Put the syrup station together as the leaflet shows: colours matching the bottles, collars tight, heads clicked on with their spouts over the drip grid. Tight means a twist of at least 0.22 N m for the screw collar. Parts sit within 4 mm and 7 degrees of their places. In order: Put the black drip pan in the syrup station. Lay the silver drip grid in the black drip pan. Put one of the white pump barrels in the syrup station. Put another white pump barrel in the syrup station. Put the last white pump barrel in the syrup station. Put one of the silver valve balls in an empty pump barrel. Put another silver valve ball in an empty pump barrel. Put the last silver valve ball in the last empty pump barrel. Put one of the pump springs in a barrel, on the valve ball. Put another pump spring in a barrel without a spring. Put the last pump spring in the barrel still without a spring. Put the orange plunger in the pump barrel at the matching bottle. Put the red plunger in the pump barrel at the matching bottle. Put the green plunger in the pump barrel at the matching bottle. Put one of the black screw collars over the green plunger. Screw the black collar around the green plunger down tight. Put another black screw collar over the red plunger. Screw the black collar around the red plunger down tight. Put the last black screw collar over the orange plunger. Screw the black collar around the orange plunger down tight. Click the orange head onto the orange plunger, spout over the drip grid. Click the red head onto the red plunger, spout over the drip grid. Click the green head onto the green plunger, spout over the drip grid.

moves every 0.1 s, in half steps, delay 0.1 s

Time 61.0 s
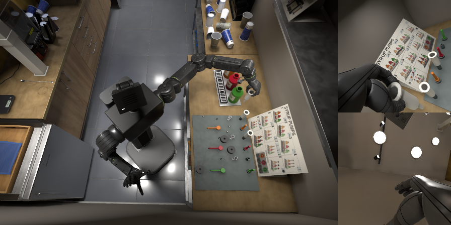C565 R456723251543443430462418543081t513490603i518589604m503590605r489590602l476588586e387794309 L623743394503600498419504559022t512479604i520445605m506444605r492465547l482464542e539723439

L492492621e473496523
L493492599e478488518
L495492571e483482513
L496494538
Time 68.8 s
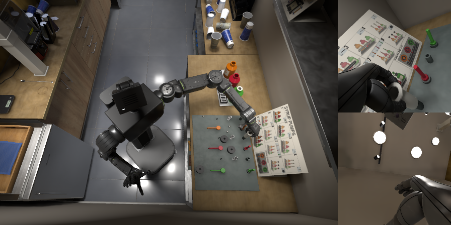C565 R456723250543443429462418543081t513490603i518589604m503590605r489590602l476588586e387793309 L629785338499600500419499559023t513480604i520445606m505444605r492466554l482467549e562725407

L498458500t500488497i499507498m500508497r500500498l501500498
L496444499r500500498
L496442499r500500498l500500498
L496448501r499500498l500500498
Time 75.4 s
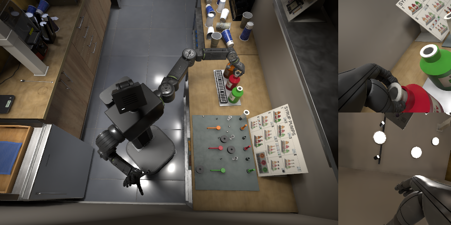C565 R456723251543443430462418543081t513490603i518589604m503590605r489590602l476588586e387793309 L621771450504600499405504531022t512480604i520446605m505445605r491464547l482465542e525724448

Lt501501500i500498500m500499500
Lt500502500i500498500m500498500
Lt500502500i500497500m500497500
Lt500508500i500491500m500490500r500501503l500501503
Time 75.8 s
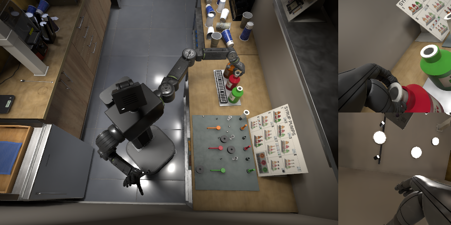C565 R456723251543443430462418543081t513490603i518589604m503590605r489590602l476588586e387793309 L621771450504600499405504531027t513482604i520443605m505443605r491464547l482465542e525723448

L498494498t500512500i500486500m500486500
L499478496t500515500i500483500m500483500r500502506l501502505
L499460485t500510500r500500504l500501502
L498454451r500500502
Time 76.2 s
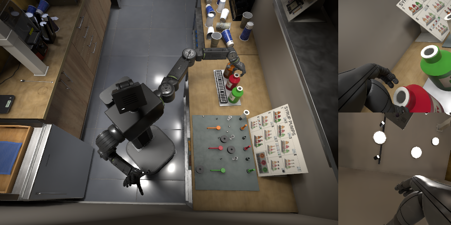C565 R456723251543443430462418543081t513490603i518589604m503590605r489590602l476588586e387793309 L621770450504600499405504531052t513494605i520429605m505429606r492466550l482466546e525723448

L499460412500502500500r500500502l500500501
L499468381r500501503
L498474367
L499480363500502502500l500500501
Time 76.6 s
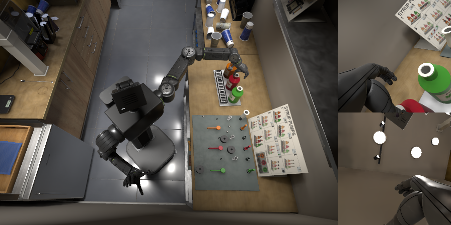C565 R456723251542443429462418543081t513490603i518589604m503590605r489590602l476588586e387793309 L621763438504600499405504531063t513499605i520423605m505423606r492466554l482467548e524720449

L497484360l500500501
L499492361498504502500l500500501
L497496360l501500501
L497500360
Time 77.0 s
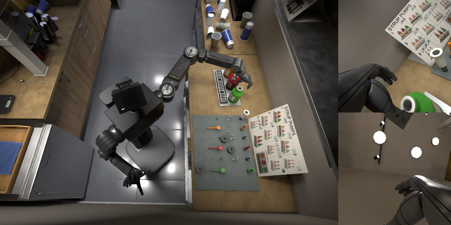C565 R456723251542443429462418543081t513490603i518589604m503590605r489590602l476588586e387793309 L622761414503600500405503532063t513499605i520423605m505423606r492467555l482467549e528717447

L497502362500502500500
L497504362l500500501
L499504363500502500500
L499504363500502502500
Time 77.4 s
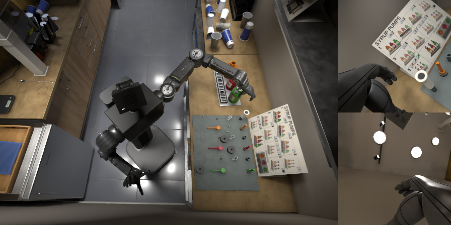C565 R456723251542443429462418543081t513490603i518589604m503590605r489590602l476588586e387793309 L622761391502600500406502533063t513499605i520423605m505423606r492467556l482467549e537717441

L499502361
L497504362500502502500
L497504362
L497504362500504500500
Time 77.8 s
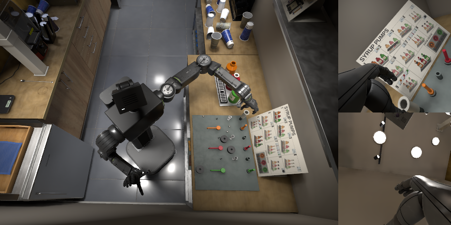C565 R456723251543443429462418543081t513490603i518589604m503590605r489590602l476588586e387793309 L622762367501600500406501534063t513499605i520423605m505423606r492467556l482467550e548720430

L497506362e556514410
L497506362e551510405
L497508364
L497510364500502500500
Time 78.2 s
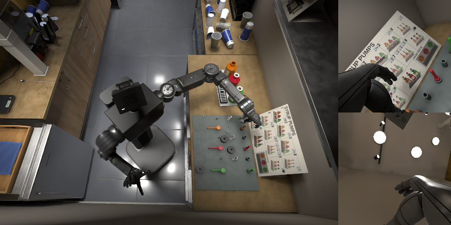C565 R456723250543443429462418543081t513490603i518589604m503590605r489590602l476588586e387793309 L623763343500600500406500535063t513499605i520423605m505423606r492467556l482467550e558723414

L497512364
L498514367
L496514374498502500500
L496512397
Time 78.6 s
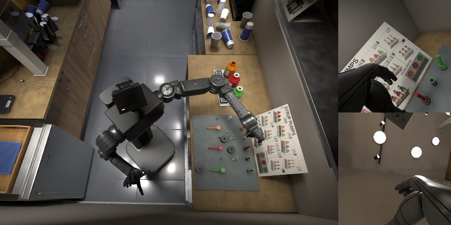C565 R456723250543443429462418543081t513490603i518589604m503590605r489590602l476588586e387793309 L623766319500600501407500536063t513499605i520423605m505423606r492467556l482467550e565725395

L496508425
L497504458
hold
hold
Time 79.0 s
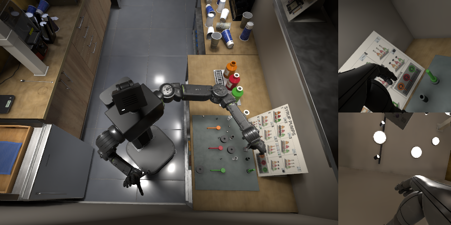C565 R456723250543443429462418543081t513490603i518589604m503590605r489590602l476588586e387793309 L623767304500600500407500537063t513499605i520423605m505423606r492467556l482467550e566727381

hold
hold
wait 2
L498498502
L499498504
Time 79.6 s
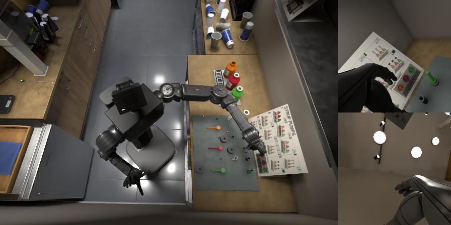C565 R456723250543443429462418543081t513490603i518589604m503590605r489590602l476588586e387793309 L623768304500600500407500537063t513499605i520423605m505423606r492467556l482467550e566727381

hold
hold
hold
B500500501
B500500509
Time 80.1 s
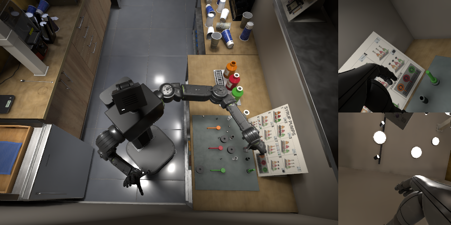C565 R456723250543443429462418543081t513490603i518589604m503590605r489590602l476588586e387793309 L623768304500600500407500537063t513499605i520423605m505423606r492467556l482467550e566727381

B500500524
B500500541
B500501555
B499501565
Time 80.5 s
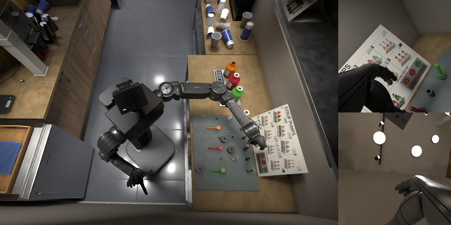C565 R462723251547443432460418541081t513490603i518589604m503590605r489590602l476588586e390793306 L626768315500600500405500531063t513499605i520423605m505423606r492467556l482467550e564727389

L498498502 B499501571
B500500571
B500500565
B500500554
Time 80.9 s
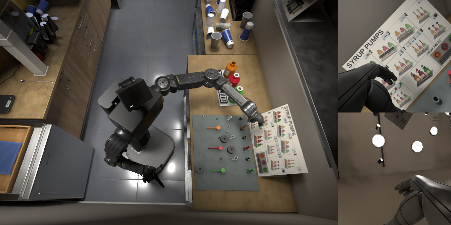C565 R483723259559443443452418532081t513490603i518589604m503590605r489590602l476588586e401793297 L630768353500600500401500512063t513499605i520423605m505423606r492467556l482467550e556727413

B500501539
B500500522
hold
hold
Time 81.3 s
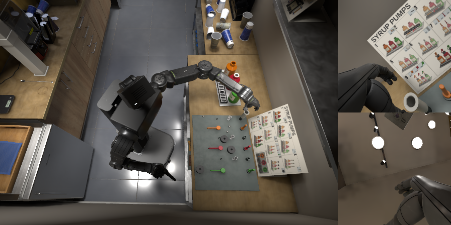C565 R494723265566443450449418526081t513490603i518589604m503590605r489590602l476588586e409793293 L630768376500600500400500500063t513499605i520423605m505423606r492467556l482467550e548727426

hold
hold
hold
L498512500
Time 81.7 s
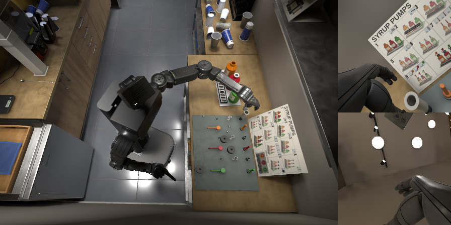C565 R494723264566443450449418526081t513490603i518589604m503590605r489590602l476588586e409793293 L629768376500600500400500500063t513499605i520423605m505423606r492467556l482467550e548727426

L498526498
L497536495500502502500
L497536495
L497524497
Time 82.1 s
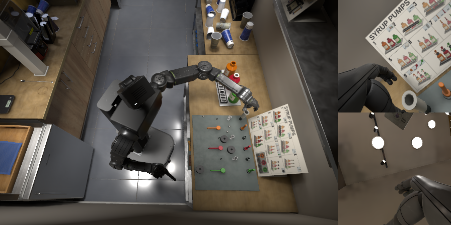C565 R494723265566443450449418526081t513490603i518589604m503590605r489590602l476588586e409793293 L630771376500600500400500500063t513499605i520423605m505423606r492467556l482467550e548728426

hold
hold
hold
L498516502t500498500i500503500m500503500
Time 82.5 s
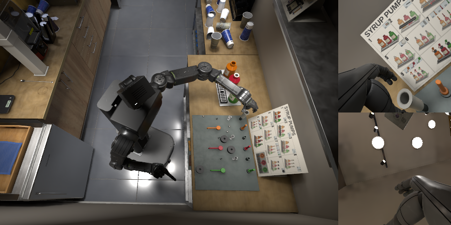C565 R494723265566443450449418526081t513490603i518589604m503590605r489590602l476588586e409793293 L629775375499600499400499500063t513499605i520423605m505423606r492467556l482467550e548730426

L498536502t500496500i500505500m500505500
L498550502t500496500i500505500
L498546500t500496500i500505500m500505500
L498534500t500496500i500505500m501505500
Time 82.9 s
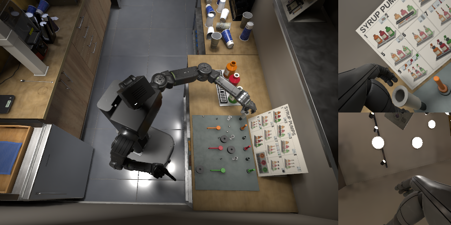C565 R494723265566443450449418526081t513490603i518589604m503590605r489590602l476588586e409793293 L629781376499600500400499501055t513496605i520428605m505427606r492467556l482467550e548732425

L496520499t500496500i500505500m501505500
L496510499t500496500i500505500m500505500
Lt500496500i500505500m500505500
Lt500496500i500505500m500506500
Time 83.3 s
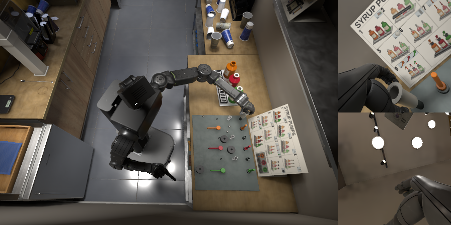C565 R494723265566443450449418526081t513490603i518589604m503590605r489590602l476588586e409793293 L629785376499600499400499500045t513491605i520434605m505433606r492467556l482467550e548734425

Lt500496500i500505500m500506500
Lt500496500i500505500m500506500
Lt500495500i500505500m500506500
Lt500495500i500505500m500506500
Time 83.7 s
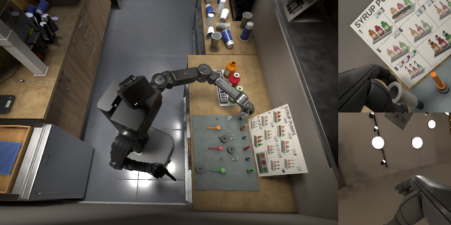C565 R494723265566443450449418526081t513490603i518589604m503590605r489590602l476588586e409793293 L629785376499600499400499500033t513487605i520440605m505441606r492467556l482467550e548734425

Lt500495500i500505500m500506500
Lt500495500i500505500m500506500
Lt499500500i500505500m500501499
Lt500495499i500502499m500504498
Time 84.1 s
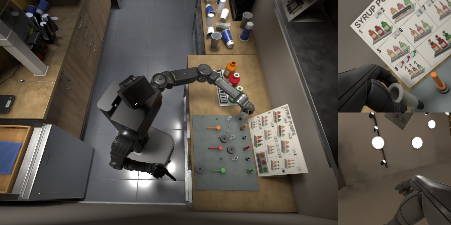C565 R494723265566443450449418526081t513490603i518589604m503590605r489590602l476588586e409793293 L629785376499600499400499500026t513483605i520445606m506445607r492467556l482467550e548734425

L498496500t501487497i499504498m499507497r500500498l500500498
L498488500t502481496i499506498m499509497
L496476499t501486497i499506498m500508497r500500497l501500498
L496458499t501488498m500508497l501499498
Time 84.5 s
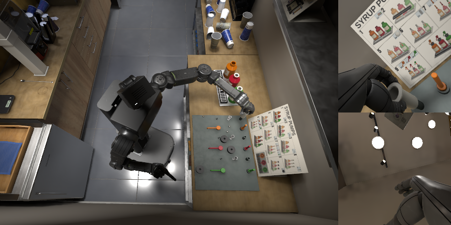C565 R494723265566443450449418526081t513490603i518589604m503590605r489590602l476588586e409793293 L630784376499600499400499500023t513481604i520445605m505445606r492467554l482467548e548734425

L496446499r500500498
L498442500r500500498l500500498
L498448500
L496466499t500488497r500500498l500500498
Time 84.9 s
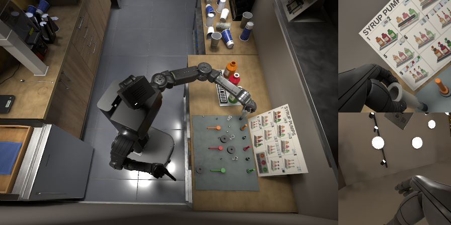C565 R494723265566443450449418526081t513490603i518589604m503590605r489590602l476588586e409793293 L630775376500600499400500500023t513481604i520446605m505445606r492467551l482466546e548731426

hold
Lr500500498l500499498
hold
hold
L498478508500496500500r500499499l500499499e502486500
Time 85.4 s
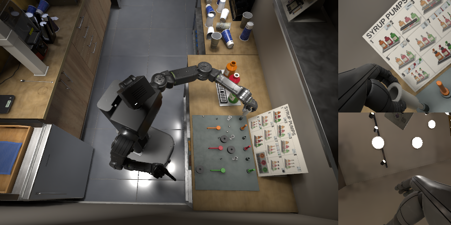C565 R494723265566443450449418526081t513490603i518589604m503590605r489590602l476588586e409793293 L629773376499600499400499500023t513481604i520446605m505445606r492467549l482466544e548730426

L497458516500494500500e498480508
L496426530500490500500e499466512
L495404542500488498500
L498392559500486498500r500499499
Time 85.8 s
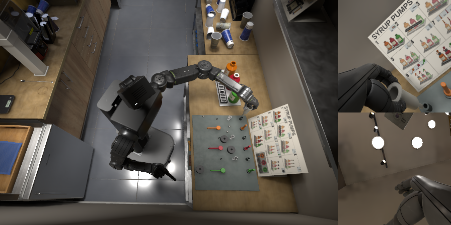C565 R494723264566443450449418526081t513490603i518589604m503590605r489590602l476588586e409793293 L629767378499600499400499497023t513481604i520446605m505445606r492466548l482465543e548727427

Re504500499 L502394574502484498500t501486497i499507498m500509496e488448526
L507410592502482500500t501484496i499508498m500510496e483442529
L512424607502482500500r499499499e483450529
L515444618502482500500i498508498e482470529
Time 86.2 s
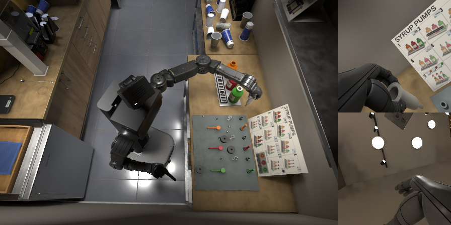C565 R494723265566443450449418526081t513490603i518589604m503590605r489590602l476588586e409793293 L630750390500600500401500488022t513481604i520446605m505446606r492465547l482465543e546718432

L516460624500484500500t501483496e484484527
L515474628500484500500
L511480631500484498500
L502482631502482498500
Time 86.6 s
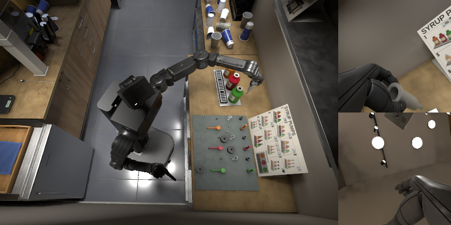C565 R494723265566443450449418526081t513490603i518589604m503590605r489590602l476588586e409794293 L633742411500600500402500478022t513481604i520446605m505446606r491464547l482465543e543714437

L492482631502482498500
L480482629502484498500
L470482629502484498500
L460482626502484498500
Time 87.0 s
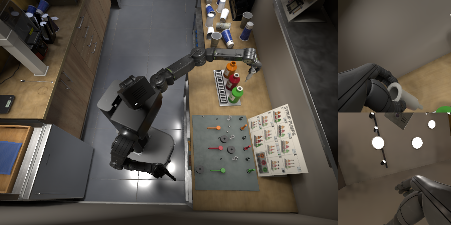C565 R494723265566443450449418526081t513490603i518589604m503590605r489590602l476588586e409794293 L633739434500600500405500469022t513481604i520446605m505445606r491464547l482465543e539714443

L455484625502484500500t501485496
L455492625502484500500t500487497i499507498m500509497
L456500626502484500500t500489498i499506498m500508497e463500537
L463512623502484498500t500487497m500509497
